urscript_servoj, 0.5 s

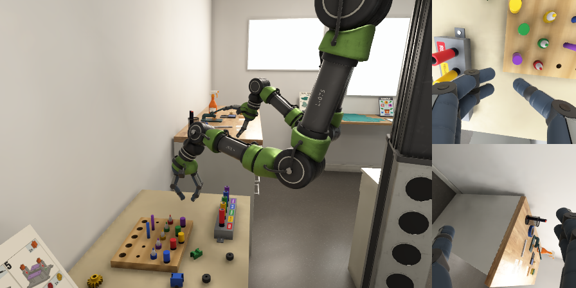R joints 18 3 121 0 -106 0, 569 -374 320, 80 -25 -54, 52 -16 84, 126, tips 0 -75 146, 12 74 147, -12 74 147. L joints -16 7 94 -20 -70 -144, 541 116 143, -7 -3 -100, 95 31 -8, 23, tips 0 20 145, 12 -20 146, -12 -20 147. Torso joints 755. Base. Camera 73 889 594, 40 -87 -28, -91 -42 0
servoj([0.3064, 0.0464, 2.1110, 0.0039, -1.8588, -0.0029]) # right
rq_move(0) # right
set_thumb([0.000, -0.075, 0.146]) # right
set_index([0.012, 0.074, 0.147]) # right
set_middle([-0.012, 0.074, 0.147]) # right
servoj([-0.2853, 0.1144, 1.6343, -0.3500, -1.2285, -2.5100]) # left
rq_move(208) # left
set_thumb([0.000, 0.020, 0.145]) # left
set_index([0.012, -0.020, 0.146]) # left
set_middle([-0.012, -0.020, 0.147]) # left
set_torso([0.755])
set_base([0.000, 0.000, 0.0000])

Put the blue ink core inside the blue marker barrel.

servoj([0.3064, 0.0457, 2.1120, 0.0037, -1.8590, -0.0027]) # right
servoj([-0.0172, 0.2842, 1.3538, -0.2230, -1.0420, -2.7467]) # left
rq_move(209) # left
set_index([0.012, -0.019, 0.146]) # left
set_base([0.000, 0.000, -0.0001])
